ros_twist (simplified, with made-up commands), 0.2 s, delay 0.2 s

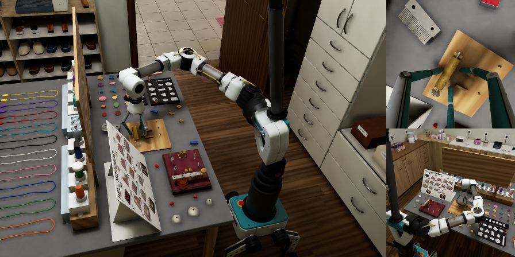R 632 -303 39, 0 0 -100, -100 1 0, 55, tips 0 -34 199, 30 17 200, -29 17 200. Base. Camera 758 982 1228, -23 -71 -67, -96 26 6

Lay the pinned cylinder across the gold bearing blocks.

twist: {linear: {x: 0.000, y: 0.000, z: 0.000}, angular: {x: 0.00, y: 0.00, z: 0.00}}
gripper: {position: 0.056}
thumb: {thumb_x: 0.000, thumb_y: 0.000, thumb_z: 0.000}
index: {index_x: 0.000, index_y: 0.000, index_z: 0.000}
middle: {middle_x: 0.000, middle_y: 0.000, middle_z: 0.000}
cmd_vel: {linear: {x: 0.000, y: 0.000}, angular: {z: 0.00}}
